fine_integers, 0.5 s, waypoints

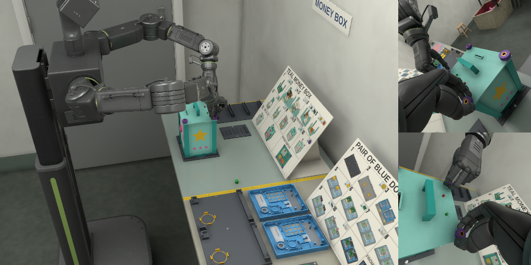R 530 -72 189, 1 0 -100, 70 72 0, 15, tips 12 24 105, 20 51 106, 6 53 106, -8 33 55, -18 33 50. L 529 66 187, 0 0 -100, 22 97 0, 11, tips 14 -27 104, 20 -49 105, 5 -53 105, -9 -34 52, -17 -33 47. Base. Camera 198 -1426 1092, 16 80 -58, 98 -21 -2
53023,-7224,18921,11783,29054,8,1548,1220,2408,10485,2050,5109,10607,574,5322,10607,-790,3346,5531,-1823,3281,5024,52878,6581,18736,3533,31174,8,1149,1437,-2683,10428,1990,-4918,10451,490,-5267,10514,-860,-3382,5206,-1741,-3287,4728,0,0,0

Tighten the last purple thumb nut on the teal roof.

53065,-7211,18838,20187,23995,26,29,1489,3922,9986,1890,4474,10302,514,4624,10238,-790,3346,5223,-1748,3283,4667,52927,6553,18750,3530,31173,8,15,1339,-3886,10031,1891,-4516,10350,538,-4570,10220,-850,-3468,4842,-1778,-3390,4423,4,-5,0
